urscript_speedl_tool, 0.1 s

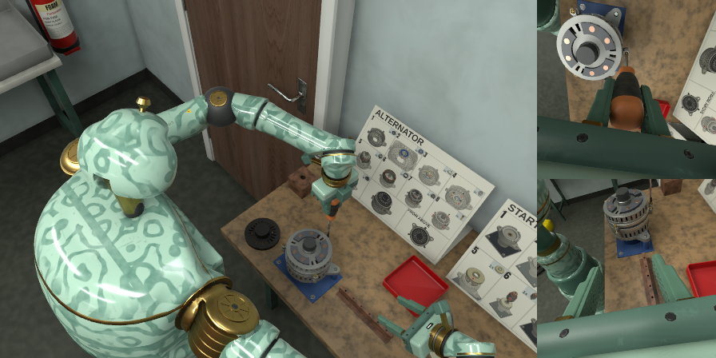R 260 1061 412, -58 48 66, 75 1 66, 60. L 136 1006 673, 2 100 1, 81 -2 58, 29. Base. Camera 1283, -2 80 60, 100 3 0

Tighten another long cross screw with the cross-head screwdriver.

speedl(in_tool([0.000, 0.000, 0.000, 0.00, 0.00, 0.00]), a=5) # right
rq_move(116) # right
speedl(in_tool([0.002, -0.002, 0.009, 0.05, 0.01, 0.85]), a=5) # left
rq_move(255) # left
set_base([0.000, 0.000, 0.00])
